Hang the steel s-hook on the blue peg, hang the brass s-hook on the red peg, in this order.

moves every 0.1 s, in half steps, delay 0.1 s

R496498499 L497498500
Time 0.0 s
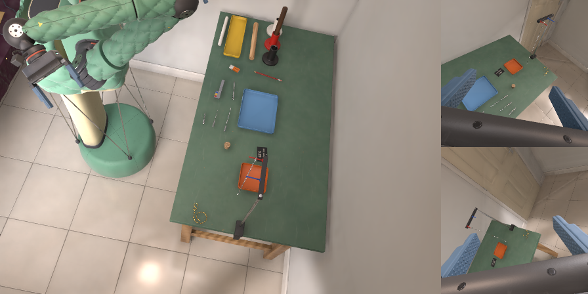C564 R410743400559550436420543459110e489715485 L528749527544556429414503449110e526799657

R497496500 L497494500
R497488500e517506506 L496486499e500498500
R496478499e517494506 L496476499e500488500
R496468499e517482506 L496468499e501480501
R496460499e517476506 L496460499e501472501
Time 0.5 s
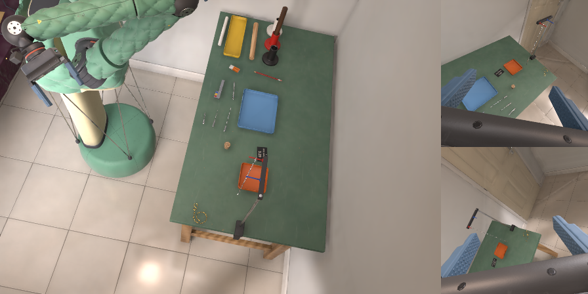C564 R410740400559550436419543459110e489713485 L528745527544556429414503449110e526797657

R497450500e517472509 L497448500e501462499
R497444500e515472510 L497442500e501458496
R497448500e517474509 L499448499e501462499
R496458499e517476506 L497456497e500468500
R497458497e517476506 L496456499e501470499
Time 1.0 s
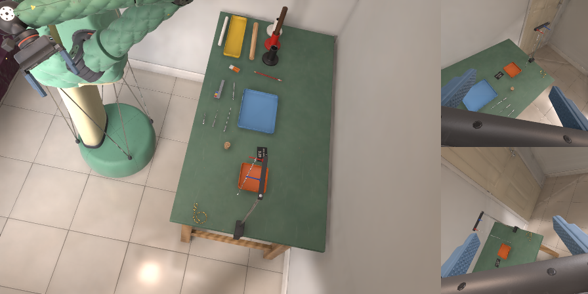C564 R410727400559550436420543459110e489701485 L529732527544556429414503449110e526784657

R497456497e517474506 L496454499e501468499
R496460499e517474506 L496458499e501470501
R494458500e517474506 L496458499e501468501
R496456501e518474507 L496454499e501468501
R497454500e518474507 L497452500e500466500
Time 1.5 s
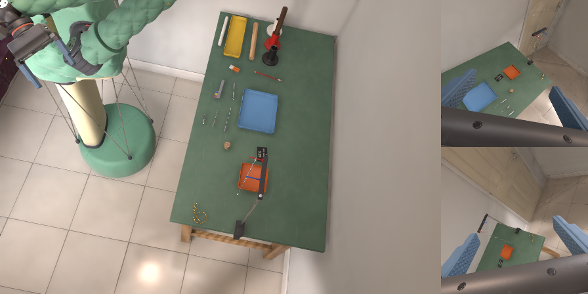C564 R410715400559550436420543459110e489690485 L528721527544556429414503449110e526773657

R497458500e518476507 L497458500e501470501
R496460499e517476506 L496460499e501472501
R496458499e517476506 L496456499e501468499
R496458499e518476507 L496456499e500468500
R496460499e518478507 L496460499e501472501
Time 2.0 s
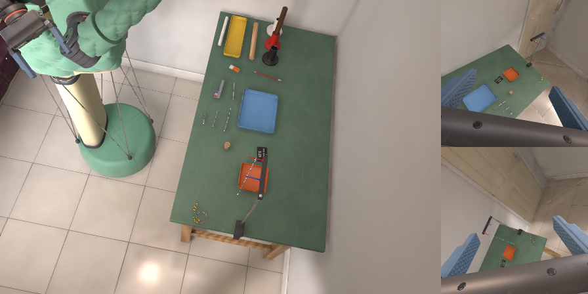C564 R410704400559550436420543459110e489678485 L528709527544556429414503449110e526762657

R496458499e518478507 L497458500e501470501
R497460500e520478506 L497458500e501472499
R497458500e518476507 L496456499e501470499
R497456497e518474507 L496454499e500466500
R496464499e518478504 L496462499e500474503
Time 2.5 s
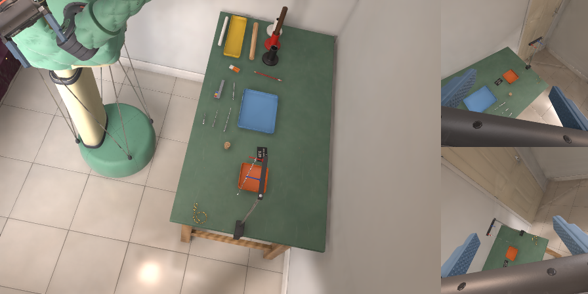C564 R410693400559550436420543459110e489667485 L528698527544556429414503449110e526751657

R496474499e520482503 L496472499e500482503
R496486499e520496506 L497484497e501494501
L499492499
hold
hold
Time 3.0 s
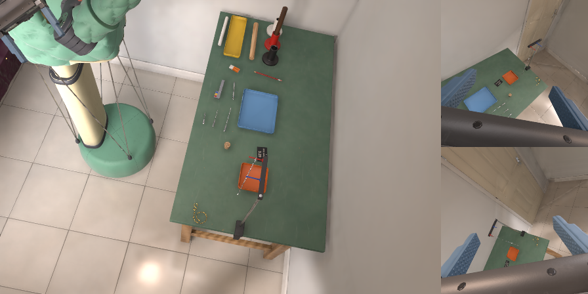C564 R410688400559550436420543459110e489660484 L528694527544556429414503449110e526744657

hold
hold
R501504493500498500500e515516519
R510512487499498501496e514514534
R524526479499496501500e507510555
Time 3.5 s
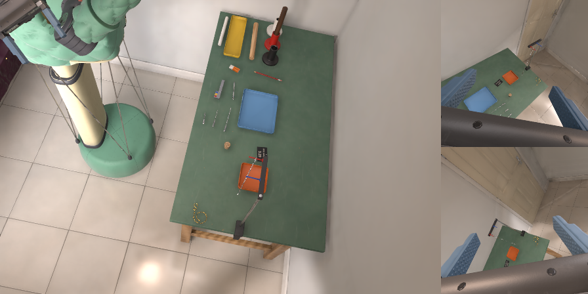C564 R411689399559550437420543458110e489660485 L528694527544556429414503449110e525744657

R540540469499492504492e512516547
R554552461497488506500
R563562452497488506496
R567568445499488507500
R568570444497486508496
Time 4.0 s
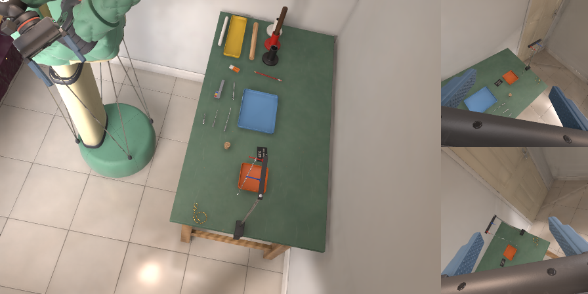C564 R425703389563551441422538450098e491662490 L528694528544556429414503449110e526744657

R564566448496486507500
R565566453497486506496
R565564458497486506500
R567566460496486507495
R571568461496486507500
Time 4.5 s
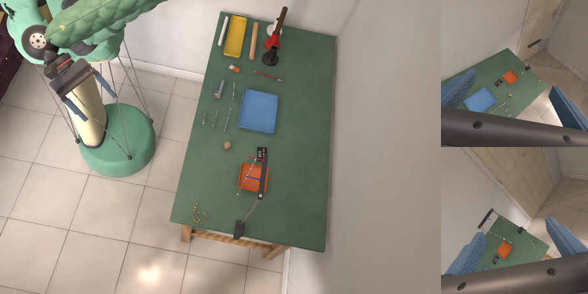C564 R445721376567554448427532439085e502673481 L528694527544556429414503449110e525744657

R574566464496486507496e549568502
R575564468496486507500e545566509
R575564471496484507495e544568510
R575562474497484508500e544570513
R578562477497484508495
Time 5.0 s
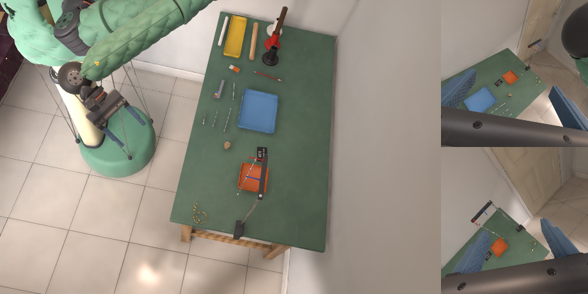C564 R466740367570557456435524428076e512687478 L529694527544556429414503449110e526744657

R578560485496484507500
R581560491496484507495
R586560497496484507500e535572541
R586556502496484507495e529566547
R586554508496482510500e526568550
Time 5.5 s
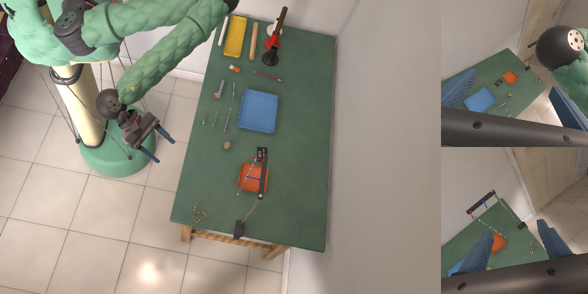C564 R490757364571561465445517418061e521703481 L529694527544556429414503449110e525744657

R589552514496482510495e524572553
R588550518496484507500e519566557
R586548522496484507495e516560560
R587546529496482507500e512558561
R586542533496482507495e509558564
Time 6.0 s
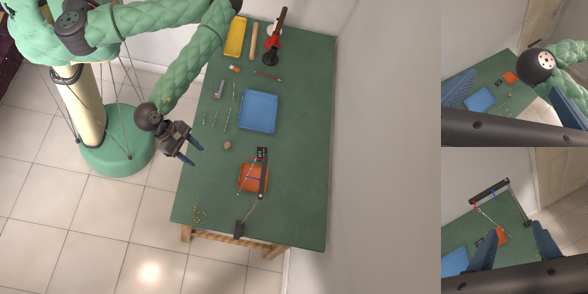C564 R515772368571566474458510410051e526719493 L529694527544556429414503449110e525744657

R586542536497482508500e508558565
R586540539497484508495e504552564
R587538540494484508500e499550559
R586538542496484507496e498548555
R583540539496484507500e498548547
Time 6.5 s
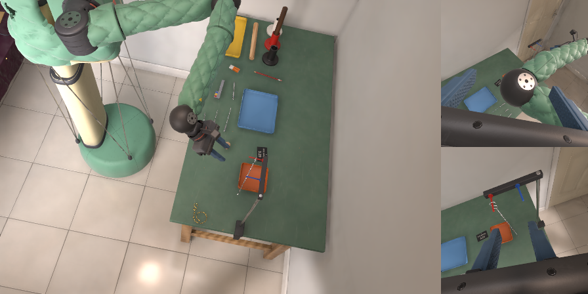C564 R540784379569571483473503404037e527731508 L529694527544556429414503449110e525744657

R575540533497486506500
R562536523499490504500
R548532512500494503500
R531524503
R514514497500500500497
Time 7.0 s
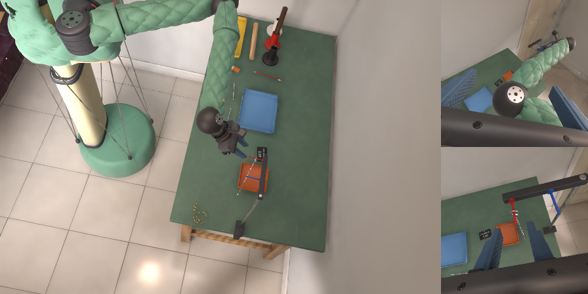C564 R558795386567574488482500402037e527741517 L529694527544556429414503449110e525744657

R504504496499500499497
R497500497499500499497
R496498499
hold
hold
hold
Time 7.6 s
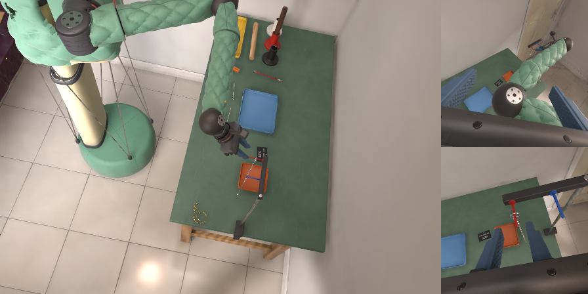C564 R560796386567573488482500402034e527743517 L528694527544556429414503449110e525744657

hold
hold
R494496494
hold
R494496497
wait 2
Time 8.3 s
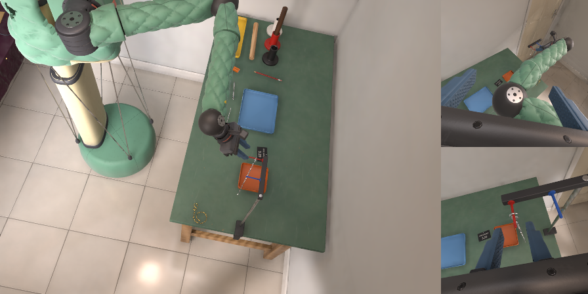C564 R559796386567573488482500402034e527742517 L529694527544556429414503449110e525744657

R506504497
R514512494e503512494
R524524493e504518490
R533532490500498500500e506524489
R534532492
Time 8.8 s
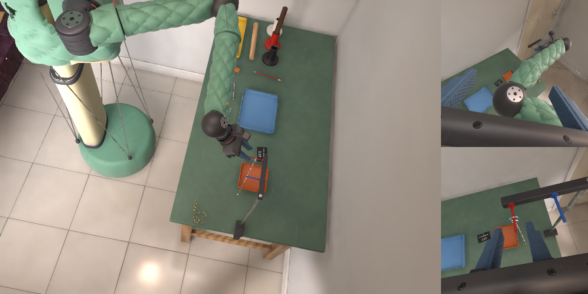C564 R563799385567573488482500402034e528743516 L529694527544556429414503449110e525744657

R530528493
R520518495
R507508496
R500502497
hold
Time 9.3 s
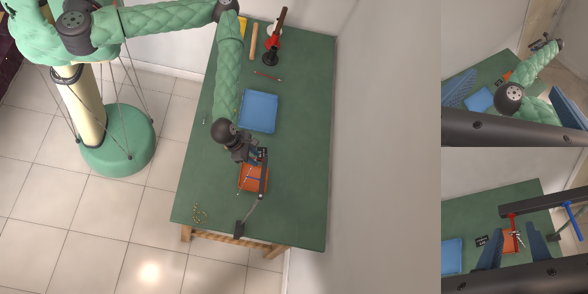C564 R570806384567573488483500401034e528748514 L529694527544556429414503449110e525744657

hold
R499498499500500500497
R499498499500500500497
R496498499500500500497
R496498499
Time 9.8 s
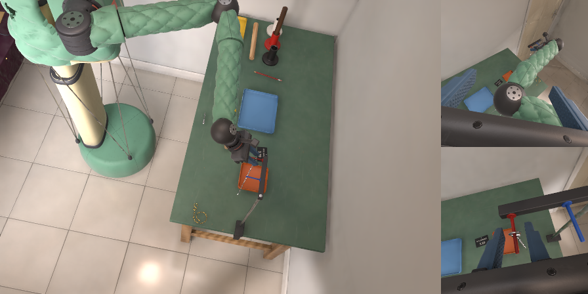C564 R570806384567573488483500401031e528748514 L529694527544556429414503449110e525744657

R496498499500500500497
hold
R497496497500500500497
hold
R499498499501500499497
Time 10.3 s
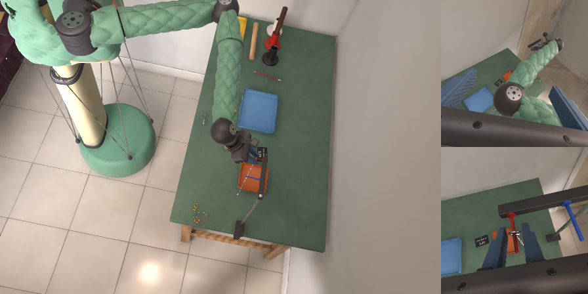C564 R570806384567573488483500401022e528748514 L529694527544556429414503449110e525744657

hold
R496498499500500500497
hold
R497498500500500500497
hold
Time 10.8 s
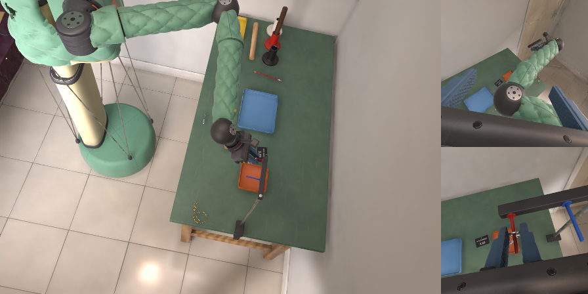C564 R570806384567573488483500401017e529748514 L529694527544556429414503449110e525744657

R497498497500500500497
R497498497500500500497
R497498497500500500497
R496498499500500500497
R496498499500500500497
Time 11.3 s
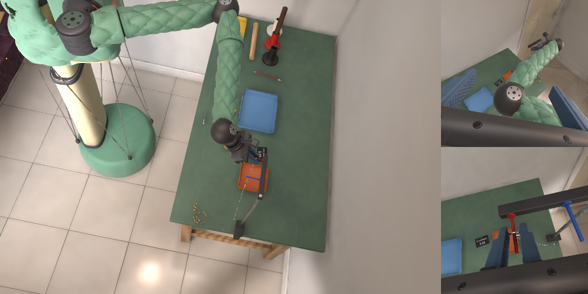C564 R570806384567573488483500401017e529748514 L529694527544556429414503449110e525744657

R497498500500500500497
R499498499500500500497
R499498499500500500497
hold
R497498500501500499497
